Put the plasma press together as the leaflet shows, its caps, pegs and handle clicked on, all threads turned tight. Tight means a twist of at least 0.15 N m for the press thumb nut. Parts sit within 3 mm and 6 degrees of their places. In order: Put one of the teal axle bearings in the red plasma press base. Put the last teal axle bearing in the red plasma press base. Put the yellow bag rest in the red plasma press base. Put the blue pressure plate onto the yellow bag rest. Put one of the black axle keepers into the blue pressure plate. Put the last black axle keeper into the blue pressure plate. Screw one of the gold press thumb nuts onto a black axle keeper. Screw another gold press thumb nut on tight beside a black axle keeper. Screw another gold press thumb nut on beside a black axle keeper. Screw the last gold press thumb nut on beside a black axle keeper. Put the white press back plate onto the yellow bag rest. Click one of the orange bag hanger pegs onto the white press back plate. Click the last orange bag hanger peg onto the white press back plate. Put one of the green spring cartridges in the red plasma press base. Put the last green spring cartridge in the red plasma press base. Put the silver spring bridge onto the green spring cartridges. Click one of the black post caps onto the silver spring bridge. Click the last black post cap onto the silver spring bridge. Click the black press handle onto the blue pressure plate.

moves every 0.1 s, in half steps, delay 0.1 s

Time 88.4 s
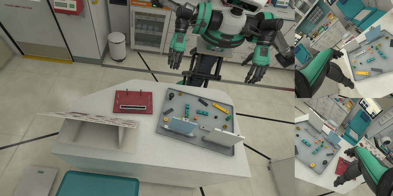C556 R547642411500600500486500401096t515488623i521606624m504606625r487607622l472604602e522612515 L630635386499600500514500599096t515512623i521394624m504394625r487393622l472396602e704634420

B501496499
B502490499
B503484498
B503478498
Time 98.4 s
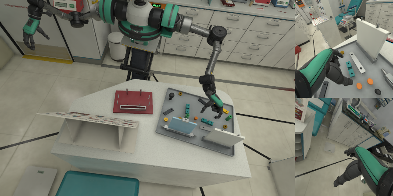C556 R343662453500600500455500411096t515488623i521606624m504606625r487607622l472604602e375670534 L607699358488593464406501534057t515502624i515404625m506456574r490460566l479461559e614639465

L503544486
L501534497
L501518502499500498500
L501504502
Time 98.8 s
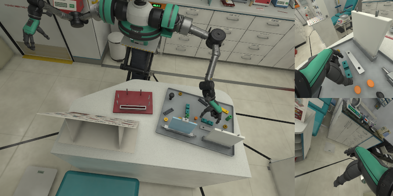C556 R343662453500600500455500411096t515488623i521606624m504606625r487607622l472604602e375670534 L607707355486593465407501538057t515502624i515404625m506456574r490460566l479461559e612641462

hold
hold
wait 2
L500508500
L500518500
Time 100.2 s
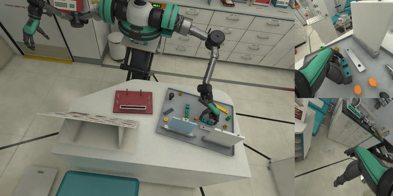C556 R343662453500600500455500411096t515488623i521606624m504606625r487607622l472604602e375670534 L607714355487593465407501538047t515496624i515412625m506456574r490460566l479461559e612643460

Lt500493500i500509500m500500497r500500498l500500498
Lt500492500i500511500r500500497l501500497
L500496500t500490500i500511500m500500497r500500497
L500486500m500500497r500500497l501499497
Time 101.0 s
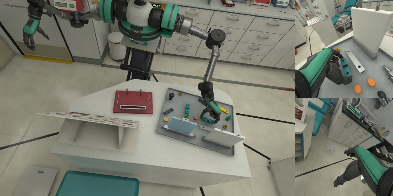C556 R343662453500600500455500411096t515488623i521606624m504606625r487607622l472604602e375670534 L607709355487593465408501538046t515495624i515413625m506456569r490460561l479460555e612641462

L416442537506536501500m500500497r500499498l500499498
L400456541504540499500
L392466541504540499500m500500497r500499498
L389476538504538499500
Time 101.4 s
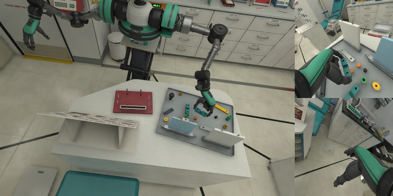C556 R343662453500600500455500411096t515488623i521606624m504606625r487607622l472604602e375670534 L589695363480594472420501560046t515495624i515413625m506456565r491459558l479459552e615637468

L386480535503538501500m500499499r499499499l500499499
L386486531501542502500
L385488529499546503500
L384496532498546504500r500498499
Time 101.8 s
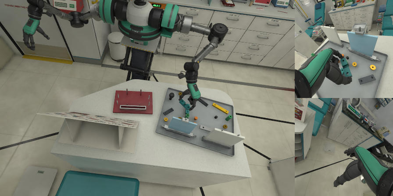C556 R343662453500600500455500411096t515488623i521606624m504606625r487607622l472604602e375670534 L564690371473594480441500581046t515495624i515413625m506455563r490459556l478458551e615637468

L387504532498544504500
L385508533498544504500
L388510534498542504500
L397512533499538503500
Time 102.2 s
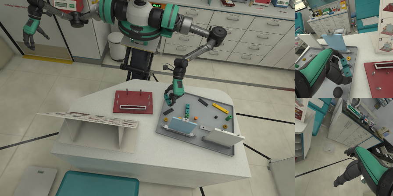C556 R343662453500600500455500411096t515488623i521606624m504606625r487607622l472604602e375670534 L539691378466594490472500596046t515495624i515413625m506455563r490457556l478458551e613640463

L407512531499532503500e480514463
L432514524499524503500
L455514516498516501500
L477520508498508501500
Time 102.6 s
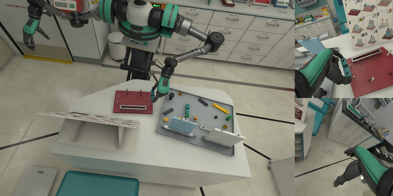C556 R343662453500600500455500411096t515488623i521606624m504606625r487607622l472604602e375670534 L519694385463593497496501600046t515495624i515413625m506455563r490457556l478458551e609643455

L495522503
L503514501
L500504500501500502500
L500500500
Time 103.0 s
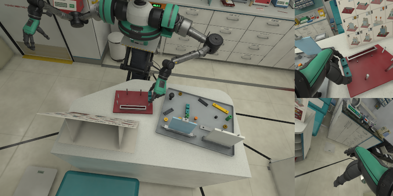C556 R343662453500600500455500411096t515488623i521606624m504606625r487607622l472604602e375670534 L516698386463593498499502600046t515495624i515413625m506455563r490457556l478458551e608645454

hold
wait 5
L502502499
L502506499
L500506500
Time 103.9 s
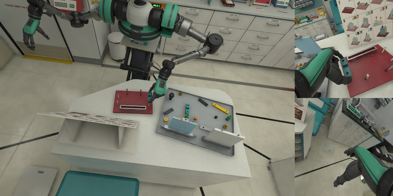C556 R343662453500600500455500411096t515488623i521606624m504606625r487607622l472604602e375670534 L516698386462593499499501600046t515495624i515413625m506455563r490457556l478458551e608645454

L500506500
L500506500
L500506500
L500508500
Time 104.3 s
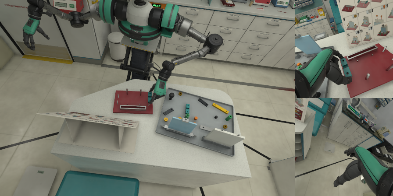C556 R343662453500600500455500411096t515488623i521606624m504606625r487607622l472604602e375670534 L516700386462593499499501600046t515495624i515413625m506455563r490457556l478458551e608645454

L500508500
L500506500
L500506500
L500504500
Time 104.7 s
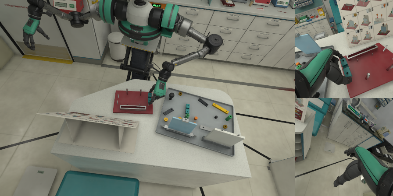C556 R343662453500600500455500411096t515488623i521606624m504606625r487607622l472604602e375670534 L516701386462593499499501600046t515495624i515413625m506455563r490457556l478458551e608646454

hold
hold
hold
L501506502
L500516500
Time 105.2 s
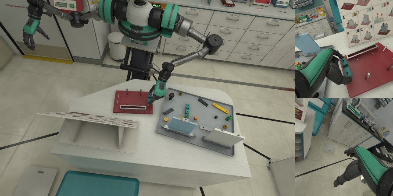C556 R343662453500600500455500411096t515488623i521606624m504606625r487607622l472604602e375670534 L516702385462593499499501600046t515495624i515413625m506455563r490457556l478458551e607646454

L502526499
L502530499
L502528499
L502524499
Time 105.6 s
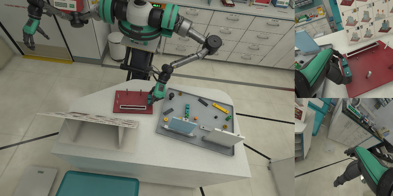C556 R343662453500600500455500411096t515488623i521606624m504606625r487607622l472604602e375670534 L516707385462593499500501600046t515495624i515413625m506455563r490457556l478458551e607647453

L501516502
L501510502
hold
hold
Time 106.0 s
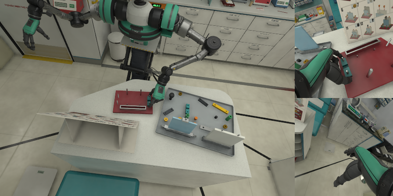C556 R343662453500600500455500411096t515488623i521606624m504606625r487607622l472604602e375670534 L516711386462593499499501600046t515495624i515413625m506455563r490457556l478458551e606649453

L502500499
hold
Lt501492500i500507500
Lt500497500i500502500
L502498499t500501500i500499500
Li500499500
L500496500t500502500i500498500
L498486501t500502500i500497500
L498472501t499499500i499504500m500501511r500503510l501503509
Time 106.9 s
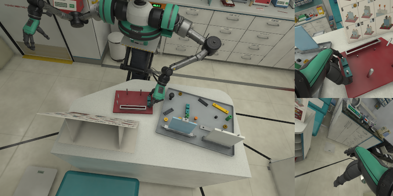C556 R343662453500600500455500411096t515488623i521606624m504606625r487607622l472604602e375670534 L516711385463593499499501600049t516497624i516412625m506455563r490457556l478458551e607649453

L504462502499504498500i499511500
L509456503501508497500t499499500i500513500
L527448504502520492500i501512500
L543442507501532487500t500496500i500501500
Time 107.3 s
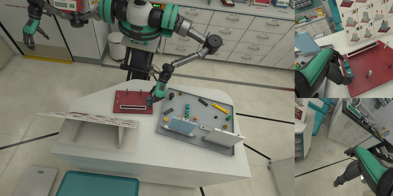C556 R343662453500600500455500411096t515488623i521606624m504606625r487607622l472604602e375670534 L517703386463593499502501600044t515497624i515420625m506456574r490460565l479461560e608646454

L559436509500544486500t500490500i500504499m500500499r500500499l500499498
L566434509499554481500t500495500i500504500m500500501r500500501l500499500
L569446507496558479500t500493500m500500501r500500501
L569464502491558479500t500490500i500503501l500500501
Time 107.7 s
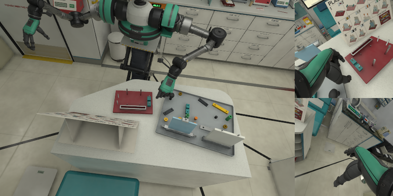C556 R343662453500600500455500411096t515488623i521606624m504606625r487607622l472604602e375670534 L529690388476597509532499595034t515490624i515426625m506456574r490460565l479460559e613639463

L570478494488558479500t500488500
L573486490485558481500t500498500i500503500
L573492487484558487500t500496499i500508498m500500498r500500498l500500498
L574498484483558489500t500497500i499500500m500500499r500500499l500501500
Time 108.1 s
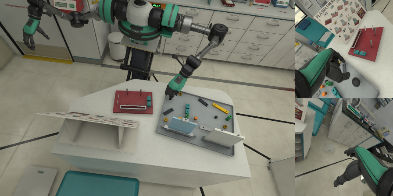C556 R343662453500600500455500411096t515488623i521606624m504606625r487607622l472604602e375670534 L545684387495600506569499572022t515480624i515429626m506456575r490460566l479460560e615636468

L573506483484560491500t500497500i500501500
L570516479483560492500t501494499i501504499m500500498r500500499l501500499
L568528479483560497500t500501500i500499500m500500501r500500501l501500500
L566540480483560499500t500500501i500496500
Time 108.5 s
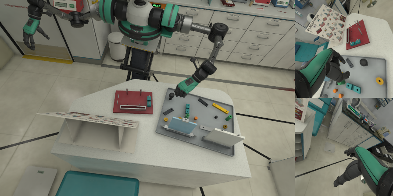C556 R343662453500600500455500411096t515488623i521606624m504606625r487607622l472604602e375670534 L562686383502600494593500535017t515477624i516433625m506456573r490460565l479461559e615636469

L565552478484558501500i499495501l500500501
L560560479487556502500t500499500
L545562482489544502500
L528560488491528501500
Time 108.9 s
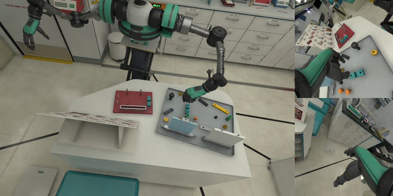C556 R343662453500600500455500411096t515488623i521606624m504606625r487607622l472604602e375670534 L574695379497599484600502498019t515477625i515430625m506456574r490460566l479461560e613640462

L513546494496514501500
L503532498499504498500
L502516499
hold
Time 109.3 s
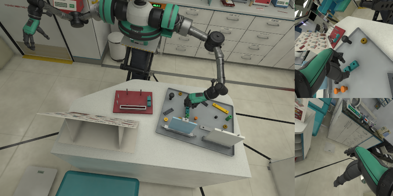C556 R343662453500600500455500411096t515488623i521606624m504606625r487607622l472604602e375670534 L579707376493598480598503479019t515477624i515429626m506456574r490460566l479461560e610643458

hold
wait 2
L498508501
L497516502499498503500
L497522502
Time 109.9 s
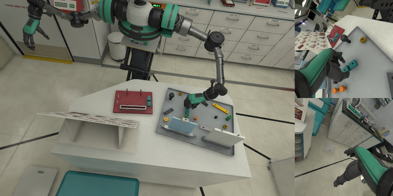C556 R343662453500600500455500411096t515488623i521606624m504606625r487607622l472604602e375670534 L579708376493598480598502479019t515477624i515429626m506456574r490460566l479461560e610644457

L500522500500500500500t500498500i500504500
L500518500t500496500i500506500
L500512500t500496500i500506500
Lt499496500i500506500
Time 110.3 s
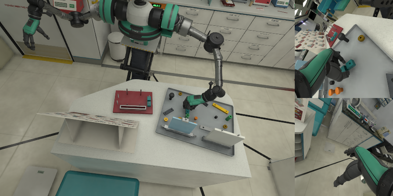C556 R343662453500600500455500411096t515488623i521606624m504606625r487607622l472604602e375670534 L579713376493598480598503479015t515475624i515432626m506456574r490460566l479461560e609645457

Lt499497500i500506500
Lt500497500i501506500
Lt500496500i501506500
Lt500496500i500503500
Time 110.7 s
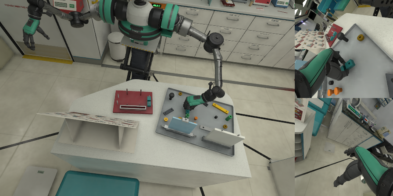C556 R343662453500600500455500411096t515488623i521606624m504606625r487607622l472604602e375670534 L579713377493598480598503479008t515471624i515439626m506456574r490460566l479461560e609645457

Lt501497499i501505498m500500499r500500499l500500499
Lt501495498i501507497m500500497r500500497l500500498
Lt501493498i501508497l501500497
L500498500i501508498m500500497r500500497
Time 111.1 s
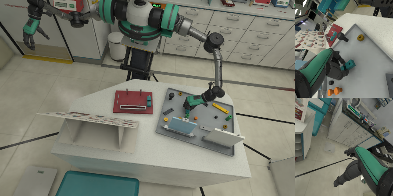C556 R343662453500600500455500411096t515488623i521606624m504606625r487607622l472604602e375670534 L579713377493598480598503480006t515470624i516442626m506456574r490460565l479461559e609645457

L500488500m500500497r500500497l501500497
L496474501m500500497
L476462504499496498500m500500497r500499498l500499498
L452454508501494497500m500500497r500499498
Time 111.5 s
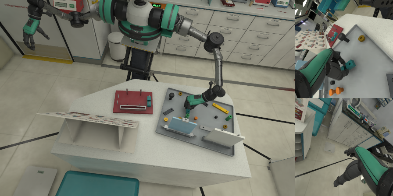C556 R343662453500600500455500411096t515488623i521606624m504606625r487607622l472604602e375670534 L578711376493598480598503480005t515470624i516444625m506456569r490460561l479461555e610644457

L425446514502490496500l500499499
L405442516501488494500
L392446512499488496500m500500499r499499499l500499499
L387454511501490497500
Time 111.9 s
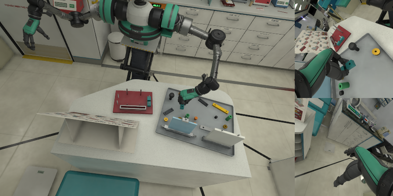C556 R343662453500600500455500411096t515488623i521606624m504606625r487607622l472604602e375670534 L563700379497598480599500487005t515470624i516444625m506456566r490459559l479460554e612641460

L382464507501494497500
L378474504501496497500
L377480500e464510447
L379486499
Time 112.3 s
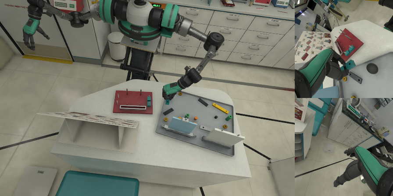C556 R343662453500600500455500411096t515488623i521606624m504606625r487607622l472604602e375670534 L538692380501598480600497492005t515470624i516444625m506456566r490459559l478459553e607643453

L379488499
L379490502499498503500
L379496506499496506500
L379502513499494506500
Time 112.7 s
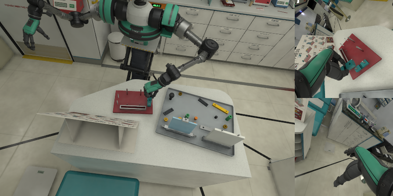C556 R343662453500600500455500411096t515488623i521606624m504606625r487607622l472604602e375670534 L514689380501598481600497493005t515470624i516444625m506456566r490459559l478459553e596646440

L380506518499492506500
L382510518496492505500e435508460
L387514518496492505500e432506463
L396516517499492506500e431508469
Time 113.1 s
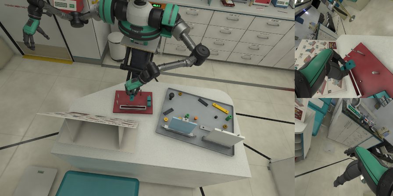C556 R343662453500600500455500411096t515488623i521606624m504606625r487607622l472604602e375670534 L484690383499598480600501498005t515470624i516444625m506456566r490459559l478459553e582649430

L420516513498494504500
L448518508498494504500
L476522504
L494524502
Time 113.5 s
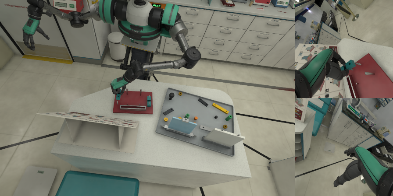C556 R343663453500600500455500411096t515488623i521606624m504606625r487607622l472604602e375670534 L465694386497598479600504503005t515470624i516444625m506456566r490459559l478459553e569651424

L503514501
hold
L500500500
hold
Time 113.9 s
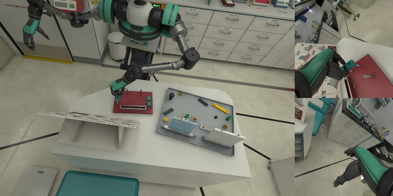C556 R343662453500600500455500411096t515488623i521606624m504606625r487607622l472604602e375670534 L465697386497598479600504504005t515470624i516444625m506456566r490459559l478459553e569653425

hold
L499504498501500497500
L496506498
L494508499501500497500
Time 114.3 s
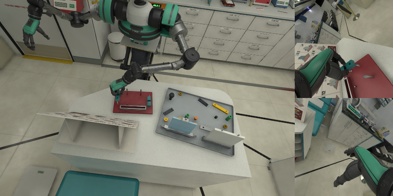C556 R343662453500600500455500411096t515488623i521606624m504606625r487607622l472604602e375670534 L465698386497598479600504504005t515470624i516444625m506456566r490459559l478459553e568653425

L496508498
L499508498502500499500
L500508500
L500508500
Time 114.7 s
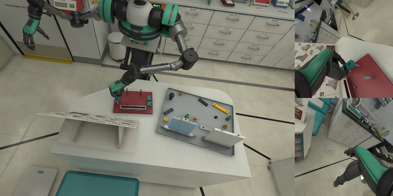C556 R343663453500600500455500411096t515488623i521606624m504606625r487607622l472604602e375670534 L464699385499598479600502504005t515470624i516444625m506456566r490459559l478459553e567653424

L500508500
L500508500
L500506500
L500502500
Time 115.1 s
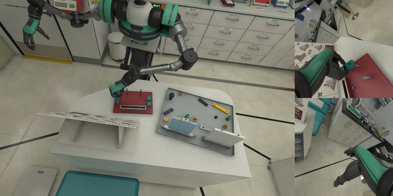C556 R343662453500600500455500411096t515488623i521606624m504606625r487607622l472604602e375670534 L464702385499598480600502504005t515470624i516444625m506456566r490459559l478459553e566654424

hold
hold
hold
L500506500
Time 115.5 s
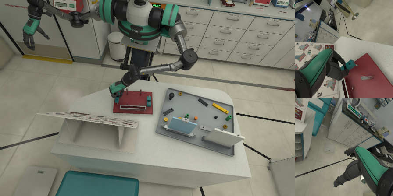C556 R343662453500600500455500411096t515488623i521606624m504606625r487607622l472604602e375670534 L464702385499598480600502504005t515470624i516444625m506456566r490459559l478459553e566654424

L500516500
L500526500
L500532500
L500530500t500495499i500504499m500500501r500500501l501501501
